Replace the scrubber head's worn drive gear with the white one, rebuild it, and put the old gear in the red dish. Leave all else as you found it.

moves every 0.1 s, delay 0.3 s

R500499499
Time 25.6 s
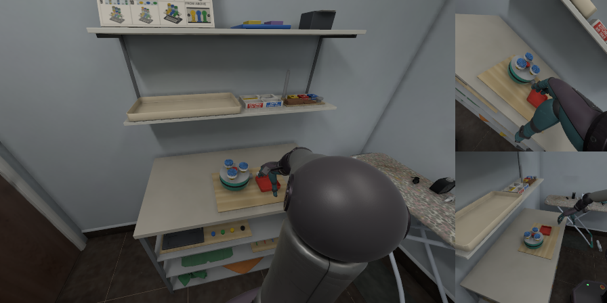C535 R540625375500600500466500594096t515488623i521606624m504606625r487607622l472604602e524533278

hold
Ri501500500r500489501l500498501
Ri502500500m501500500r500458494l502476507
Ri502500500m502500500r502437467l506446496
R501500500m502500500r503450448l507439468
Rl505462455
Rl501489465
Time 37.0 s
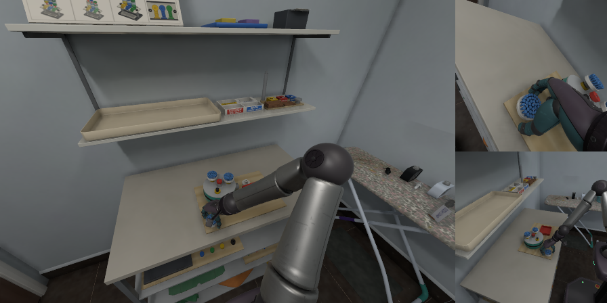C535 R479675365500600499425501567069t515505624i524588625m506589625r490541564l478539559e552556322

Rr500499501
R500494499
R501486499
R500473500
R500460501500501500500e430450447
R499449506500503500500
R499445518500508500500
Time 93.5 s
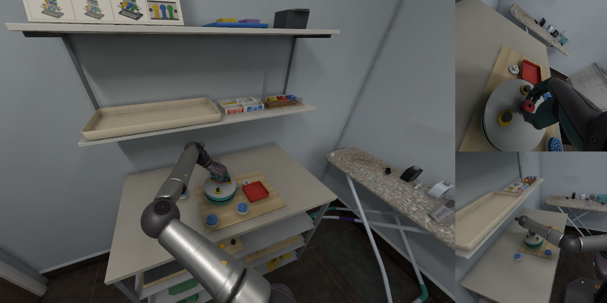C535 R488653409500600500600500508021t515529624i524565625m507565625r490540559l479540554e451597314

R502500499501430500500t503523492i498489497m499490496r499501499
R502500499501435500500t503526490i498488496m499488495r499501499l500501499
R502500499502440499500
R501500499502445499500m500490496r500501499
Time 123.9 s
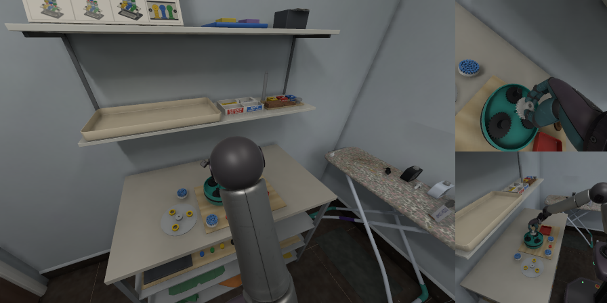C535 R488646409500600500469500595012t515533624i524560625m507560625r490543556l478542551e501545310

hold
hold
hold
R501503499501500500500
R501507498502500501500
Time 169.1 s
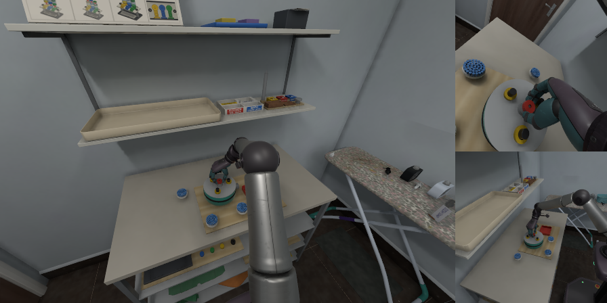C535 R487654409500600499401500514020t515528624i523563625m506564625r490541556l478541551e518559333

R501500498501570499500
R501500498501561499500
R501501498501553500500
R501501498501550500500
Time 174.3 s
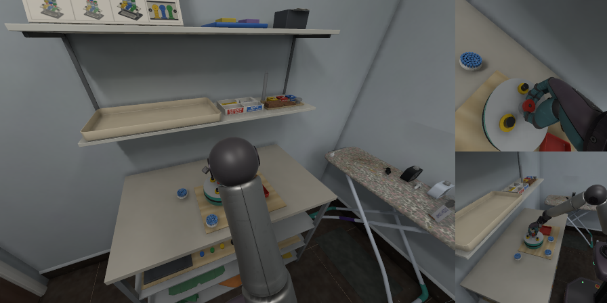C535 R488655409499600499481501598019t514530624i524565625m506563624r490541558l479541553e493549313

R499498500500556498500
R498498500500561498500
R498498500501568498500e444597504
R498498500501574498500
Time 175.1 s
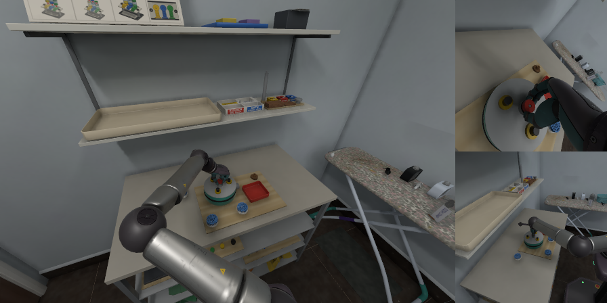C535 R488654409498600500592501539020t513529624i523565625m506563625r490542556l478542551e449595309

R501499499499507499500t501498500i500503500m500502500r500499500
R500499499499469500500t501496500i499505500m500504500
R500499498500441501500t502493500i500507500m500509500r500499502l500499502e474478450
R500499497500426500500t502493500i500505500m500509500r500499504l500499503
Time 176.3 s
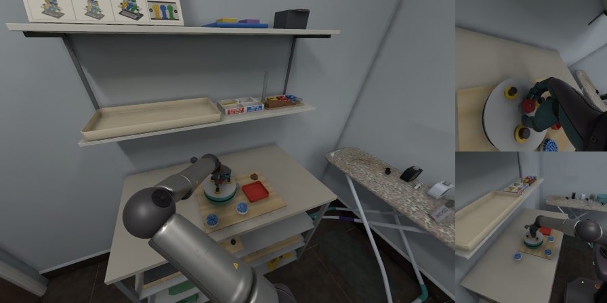C535 R488655409500600498530502595038t515520625i523573625m506573625r490540565l478539558e464565305

R499494500502449501500
R499494501501443501500
R500494502501435502500e568505536
R500495502501427502500e553519541
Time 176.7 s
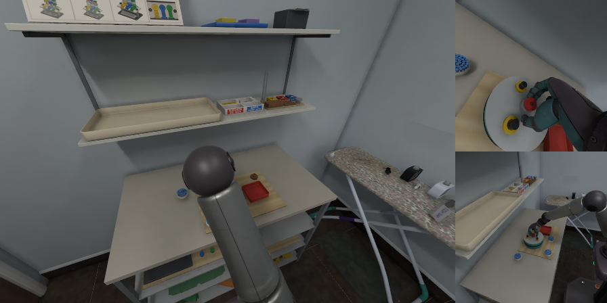C535 R488656408501600498473502596038t515520625i523573625m506573625r490540566l478539560e495549314

R500496501501422503500e539531546
R501498500500420503500e528542550
R502498500500419502500m501500500
R503499500499419501500
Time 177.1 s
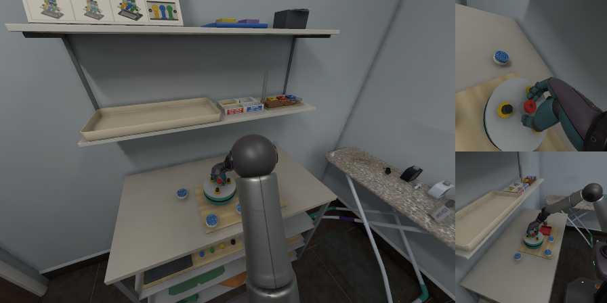C535 R487655409502600500415502552038t515520625i523573625m506573625r490540566l478539560e514553325

R503500499499421501500t500504500i500497500m500497500
R504500499498438500500t500507500i501493500m500494500
R503500498498461500500t501508498i500497499m500497499r500500499l501500499
R503499498499481500500t500505500i500495500m500495500r500500501l501500500
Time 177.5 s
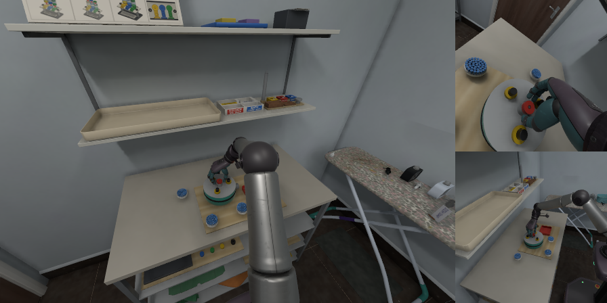C535 R487654409500600501406501466036t515521625i523572625m507572625r490540566l478539560e518569341

Rt500501500i500496500m500496500
Rt500497501r500500501
Rt500501500i500499500m500499500
Rt501511498i499496499m500496499r500500498l500500499
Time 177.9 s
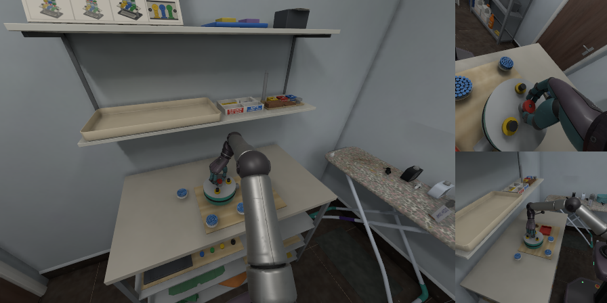C535 R487654409500600500423500436024t515527624i524566625m506566625r490540566l479539559e517578346

Rt502520495i499492498m500492497r500500497l500500497
Rt502522493i499489497m499490496r500500497
R501499499500502500500r500500497l501500497
R501499499500518500500t502522493i498487496m499488496r500500497
R500499499500540500500r500500497l500500498e506467480
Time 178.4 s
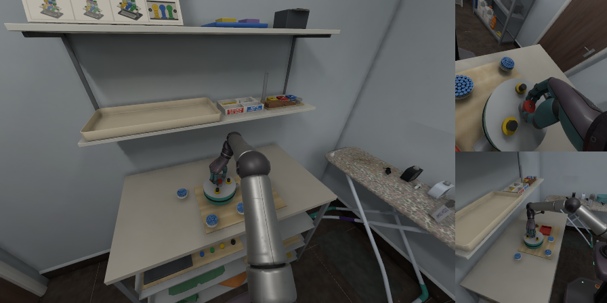C535 R488654409500600500424500436021t515529624i524565625m506565625r490540564l479539558e517578346

R500499498500559500500m500489496r500500497l500500498
R500499498500569500500
R501499498500572500500t503522493r500501497l500501498
R501499498500572500500
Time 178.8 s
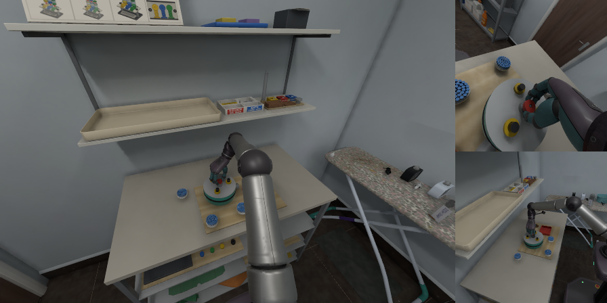C535 R487655409500600500410500456020t514529624i524564625m506564625r490540561l479539555e518570341

R501499498500572500500e480460455
R501499498501572500500t504522493r500501499l500501498
R501499498501568499500
R501500498501562499500
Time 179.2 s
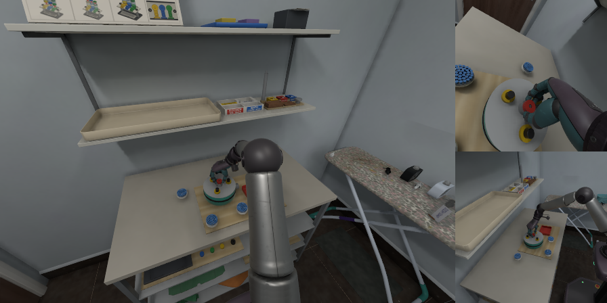C535 R487654409500600499405500533020t514529624i524564625m506564625r490540558l479540553e516555327

R501500498500557499500r499501499
R501501498500553500500
R501501498500550499500e406524470
R501501498500549499500
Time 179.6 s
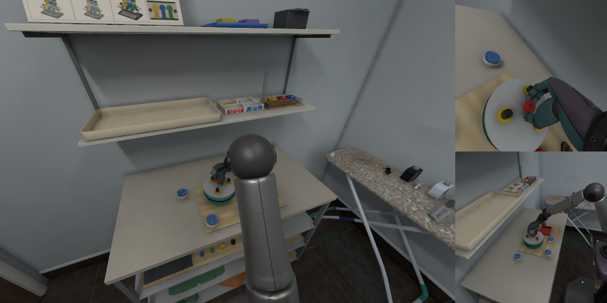C535 R488654409500600499453501588020t514529624i524564625m506564625r490541557l478541551e503548316

R500500499500552498500
R500499499500556498500
R499499499500561498500
R499498499500566498500e433600496
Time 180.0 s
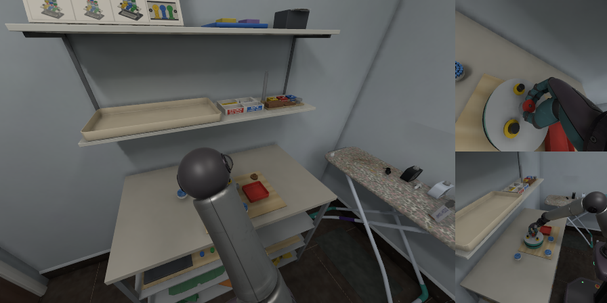C535 R488655409499600499508501600020t515529624i524564625m506564624r490542556l478541551e474558307

R499499499500570498500
R500499499500572498500t506523492m500490496r500501499
R500499499500573498500
R501499498499573498500t512523493i498490497m499488496e523543559
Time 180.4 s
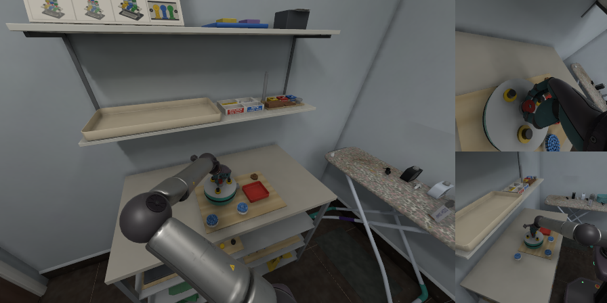C535 R488654409498600499569502573020t512529624i524563625m506564625r490542556l478541551e450587304

R501499498499558499500
R502500496499536499500t512521493i498492497m498485494
Ri498494498m498486495
Rt513522493m498483493
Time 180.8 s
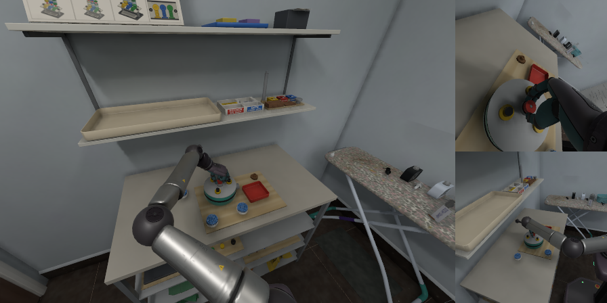C535 R487654410500600501600500502018t510530624i524560625m507567626r490543556l478541551e453602319

hold
hold
Rt514522492
hold
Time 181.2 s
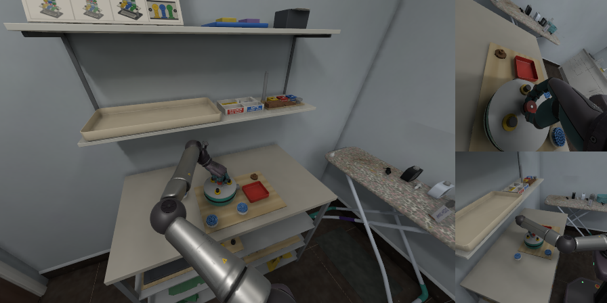C535 R488654409501600501598499481019t510530624i524560625m507568626r490543556l478541551e455604323

hold
Rt510515496i499496499m499488496
R500499498t502503499i500499499m500497499
Rt499498500i500501500m500501500
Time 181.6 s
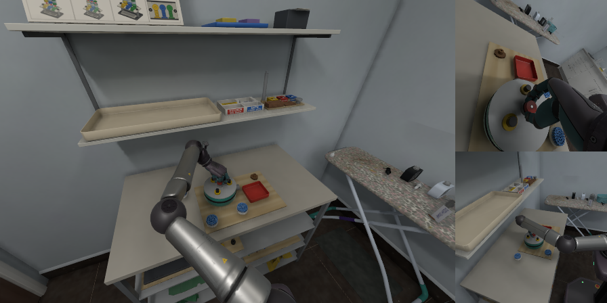C535 R488654409501600500598499481019t511530624i524560625m507568626r490543556l478541551e455604323

Rt499496500i500503500m500504500
Rt500493500i500508500m500506499r500500501l500500501
R500499499500500501500t502492500i500511500m500507499r500500503l500499503
Rt503495500i499511500m500502499r500497505l501497504
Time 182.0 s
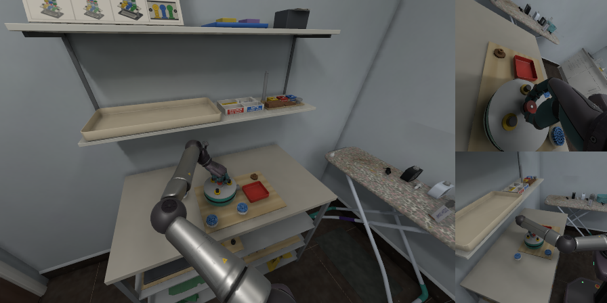C535 R488654409501600500598499480022t511528624i524562625m507569626r490543556l478541551e455604323

Rt503498501i499505501r500498506l501498505
Rm500498500r500499503
Rt502500500i500498500r500500502
Rr500500502l500500502
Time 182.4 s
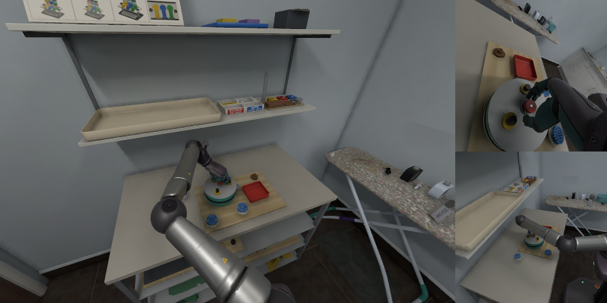C535 R487654409500600500598500480038t513521624i524574625m507575625r490541560l478539554e456604323

Ri500499500r500499503
Rr500500502l500500502
Rr500500502
Rt500497500i500503500m500502500l501500501
R502493499t500485500i500515500m500514500
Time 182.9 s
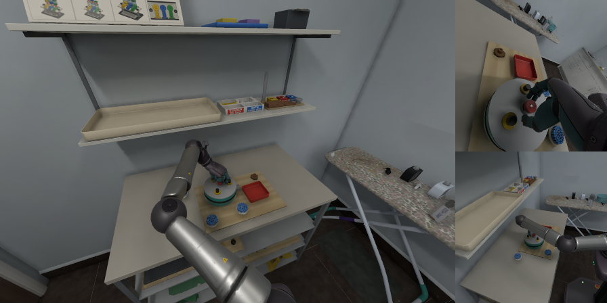C535 R487654409500600500598500480037t515521624i523573626m507573625r490540565l478539559e456604323

R502483499t500485500i500515500m500515500
R506472495500496500500
R512466489500490500500
R523475479500480500500
R533489468500470500500
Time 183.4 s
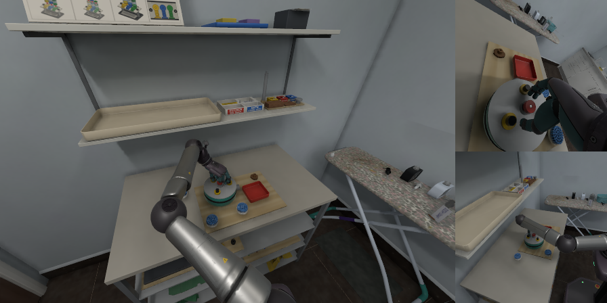C535 R488651409500600500598500480064t515508624i524586626m507586626r490540566l479539559e456601323

R543504459500462500500e476472439
R549514454500457500500e482467437
R551522452500454500500
R550528453500453499500
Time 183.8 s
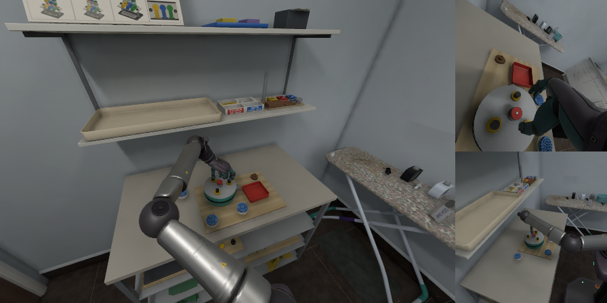C535 R494644403499600500600501503068t515505624i523588626m507589625r490540566l479539559e449592309

R543534460501455499500
R532538469501460498500
R520535480501469499500
R511528488501478499500
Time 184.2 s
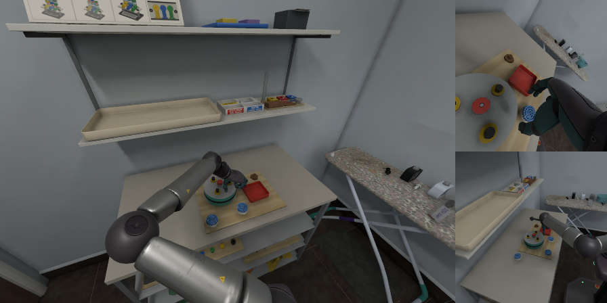C535 R511653387499600499583502556068t515505624i523588626m507589625r490540566l479539559e451576294

R505517494501487499500
R503508497
hold
hold
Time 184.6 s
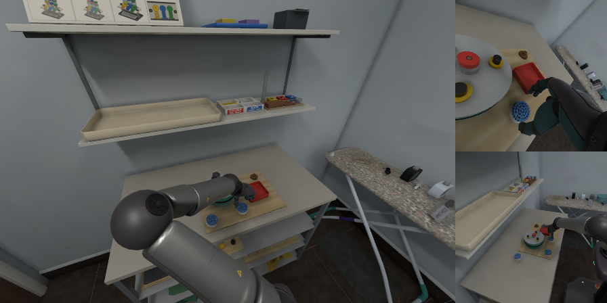C535 R516662382500600500564500577068t515505624i523588626m507589625r490540566l479539559e463561296

hold
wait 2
R501509499
R501518499
R502526499
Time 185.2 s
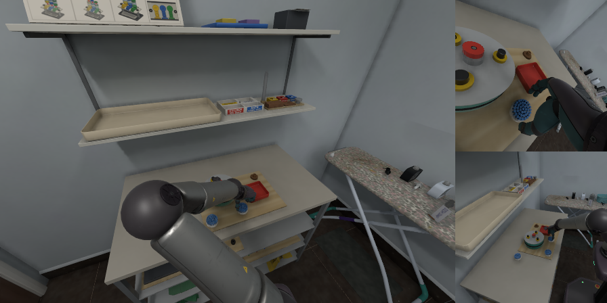C535 R516664381500600500561500579068t515505624i523588626m507589625r490540566l479539559e465560297

R502526499
R502521499
R501514499
hold
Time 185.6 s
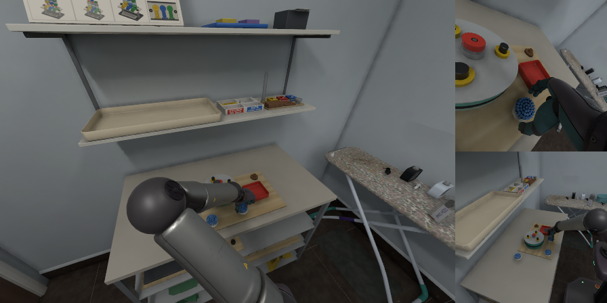C535 R516670381500600500561500579068t515505624i523588626m507589625r490540566l479539559e466561301

hold
hold
Rt500508500i500495500m500494500
Rt500514500i500489500m500488500
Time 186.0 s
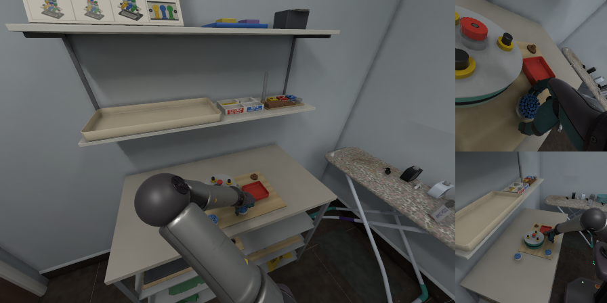C535 R516674381500600500561500579068t515505624i523588626m507589625r490540566l479539559e466562304

R501500499t500513500i500489500m500488500
Rt500501500i500498500m500497500
Rt501519497i499494499m499492498r500500499l500500499
Rt504541488i498483497m499483494r500500497l500500498
Rt506553478i498475494m499475491l501500497
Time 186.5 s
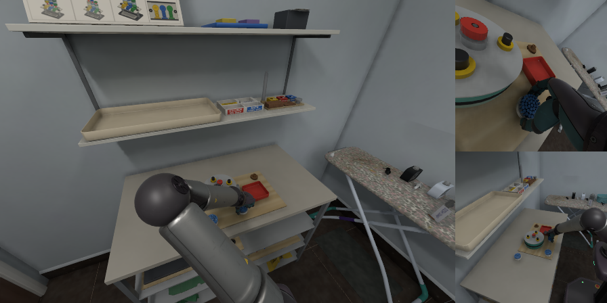C535 R516674381500600500561500579051t515513624i524580626m507580626r490540566l479539559e466562304

Ri498474494r500500497
Rt506553476i498470492m499471489r500500497l501501497
Ri497470492r500500497
Rt505550479i497472493m500472491r500500497l500500498
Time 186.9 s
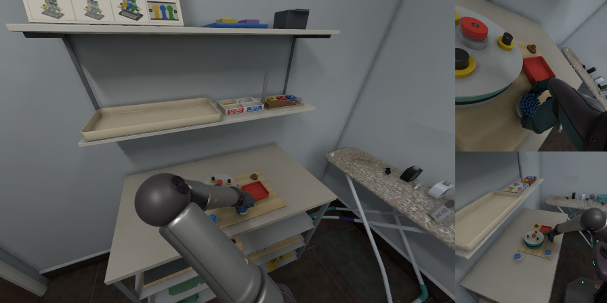C535 R516674381500600500561500579047t515517624i524580625m506580625r490540563l479539557e466562304

Rt504545483i497476494m501476492r500501497l500500498
Rt503538487i498479496m501479494l500500498
R501495500t502531492i498483498m500483496r500501498l500501498
R501485500t502528493i498485497m500485496r500501498
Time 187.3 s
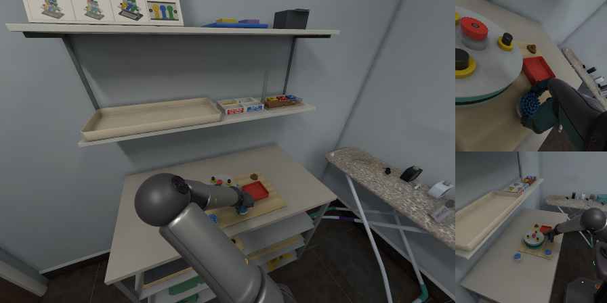C535 R516674381500600500561500579047t515517624i524579625m506580625r490540559l479539554e466562304

R499469503t502526494i498486498l500501499
R496451508t502526494m500486497r499501499l500501499
R491442517t503534490i498483497m500482495r499501499e487501473
R485441528t504544484i498477495m499477493e486507482
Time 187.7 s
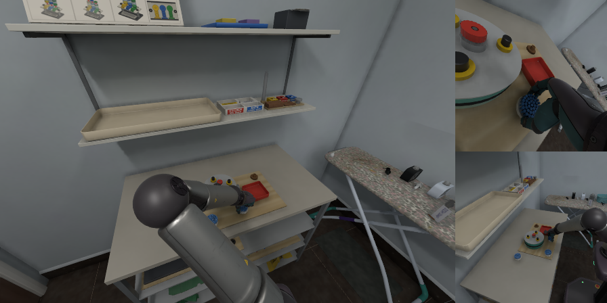C535 R516670381500600500561500579048t515516624i524579625m506579625r490541557l479540552e466561301

R479448539t505550480i498474494m499474491r500501499l500501500e486514497
R474457549t506551478i497473493m499473490e487519511
R471466553t506550479m500473491e490522521
R471472552t506547482i497475494m500475492e494522526
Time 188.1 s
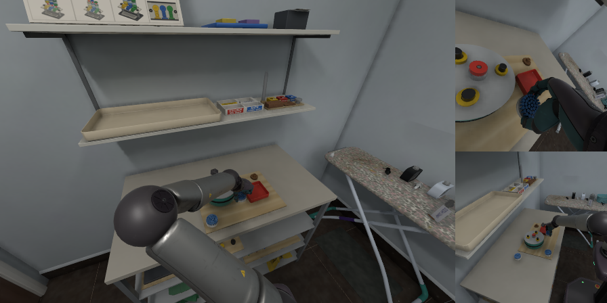C535 R512652389500600500561500579047t514516624i524579625m506579625r490542556l478541551e461562295

R475478545t505543485i498477495m500477493e497518525
R482483533t505538488i498480496m499480494e499513520
R489489521t504533491i498483497m499483496e500508514
R495494510500499501500t504530492i498485497m499484496e500505507
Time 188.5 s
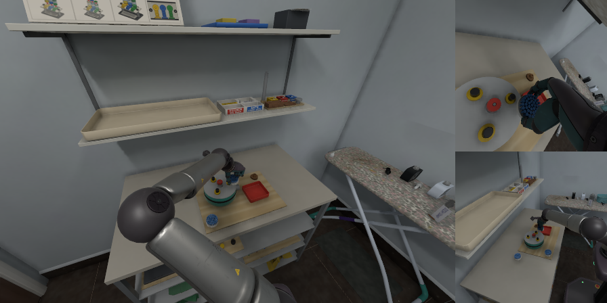C535 R503642406501600500561500579048t514516624i524579625m507579625r490543556l478542551e459569301

Rt503528494i498486498m500485497e501502504
Rt503528493m500485496
Rt503535490i498482497m500482495
Rt504540487i498480496m500480494
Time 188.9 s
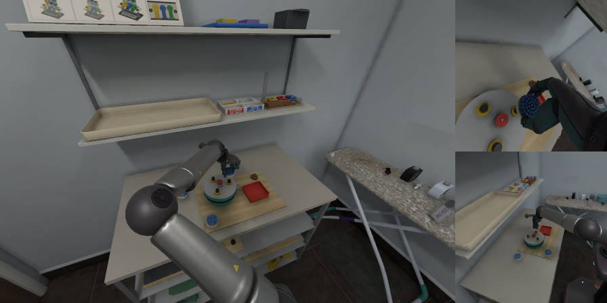C535 R500640411500600500561500580048t515516624i524579625m506579625r490543556l478542551e459571305

Rt505546482i497475494m500476492
Rt505548481i497474494m500475491
hold
Rt505546482i497475494m499475492
Rt505543484i497477495m499477493
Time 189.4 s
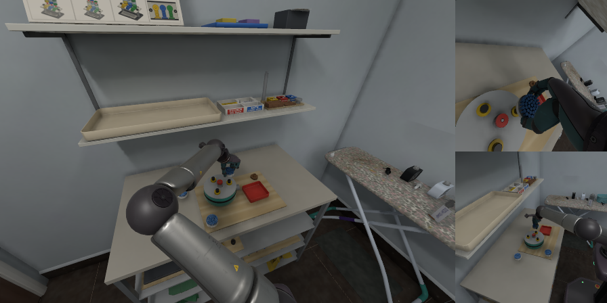C535 R500640411500600500560500580048t515517624i524579625m506579625r490543556l478542551e459571305

Rt504539487i497480496m499480494
Rt504536490i498481497m500481495
Rt503533491i498482497m500482495
R501501499t503532491i498483497m500483495
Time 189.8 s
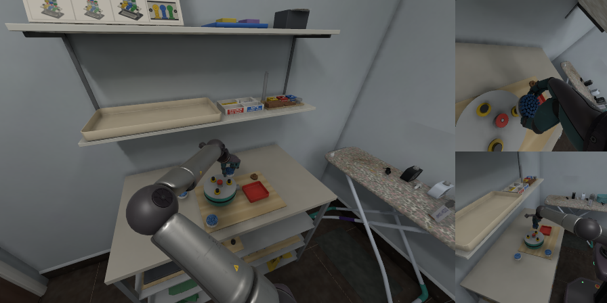C535 R500640411500600500560500580048t515516624i524579625m506579625r490543556l478542551e459571305

R502509500t502531492i498484497m500484496
R503519500t503533491i498483497m500483495
R503525500t503538488i498480496m500480494
R503527500t503540487i498479496
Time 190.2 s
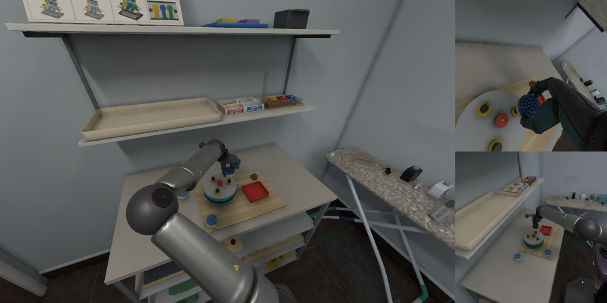C535 R500640411500600500560500580048t515516624i523579626m506579625r490543556l478542551e459571305

R502524499t504541486i498478495m500479493
R502520499
R501513499
hold
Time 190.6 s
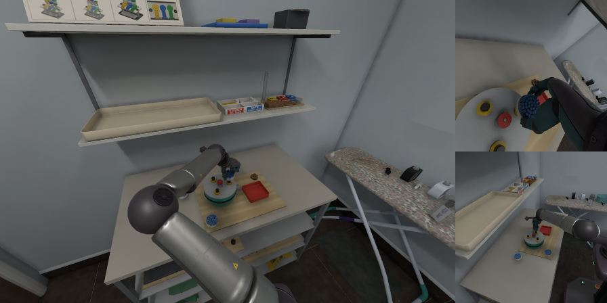C535 R500648412500600500560500580048t515516624i524579625m506579625r490543556l478542551e458574307

R501502499t504540487i498480496m500480494
R501502499499500500500
hold
Rt504539488
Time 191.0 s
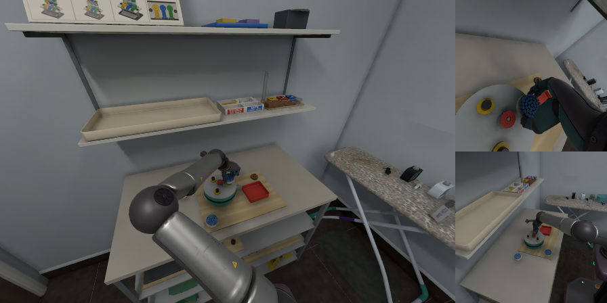C535 R500651412500600500560500580048t515516624i524579625m506579625r490543556l478542551e458575308

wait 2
R501507499t504538488i497481496m500481495
R501512499
R501515499
R501518499t504540488
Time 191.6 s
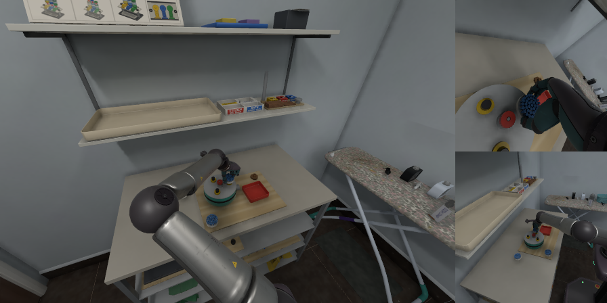C535 R500651412500600499560500580048t515516624i524579625m507579625r490543556l478542551e458575308

Rt504542486i498480496m499479494
R500517498t505545485i498479496m499478494
Rt505546484
R500516498t505547483i498478495m500478493
